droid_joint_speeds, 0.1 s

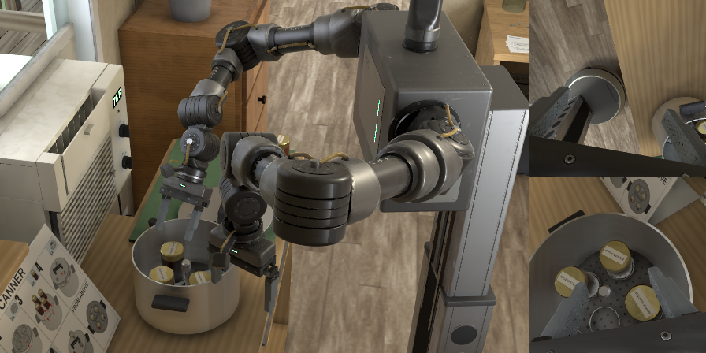R joints 70 33 -99 101 -35 -21 -96, 546 -84 192, 31 50 -81, 85 -53 0, 71. L joints 117 49 -118 133 -73 8 -139, 401 316 369, -1 0 -100, 77 -64 0, 110. Torso joints 905. Base. Camera 441 1367 1334, -6 -82 -56, -100 6 2

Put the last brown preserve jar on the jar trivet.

[-0.13, 0.53, 0.07, 0.34, 0.13, -0.39, 0.26, 0.36, -0.01, 0.00, 0.00, -0.03, 0.00, 0.00, -0.03, 0.00, 0.000, 0.000, 0.000, 0.00]
